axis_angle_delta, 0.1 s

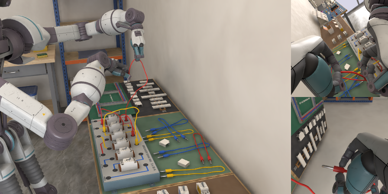R 511 391 300, 73 42 -54, -44 89 9, 6, tips 24 39 133, 26 77 135, 8 55 93. L 554 403 377, 2 -3 -100, -47 88 -4, 0, tips 24 -49 132, 29 -62 134, 9 -56 78. Base. Camera 1005 -1167 843, -24 89 -38, 97 24 -4

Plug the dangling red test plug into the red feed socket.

right position: 0.0 0.0 0.0; gripper: 0.3; thumb: 0.0 0.2 0.0; index: 0.0 -0.5 0.0; middle: 0.0 0.0 0.0
left position: 0.0 0.0 0.0; thumb: 0.3 -2.0 -1.2; index: 0.4 1.9 -1.4; middle: 0.0 0.1 0.1
base: 0.0 0.0 0.0
